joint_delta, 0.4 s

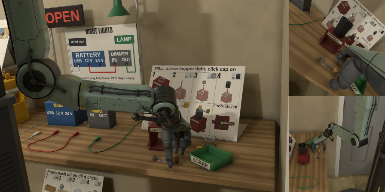R joints 47 -6 86 36 -66 -74, 413 -180 28, 0 0 -100, 96 29 0, 72, tips 19 11 149, 31 102 150, 8 102 150, -13 49 80. Torso joints 830. Camera -367 -731 494, 74 63 -25, 63 -77 -8

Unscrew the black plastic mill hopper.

R464466643451459648501t500500500i500500500m500500500r500500500
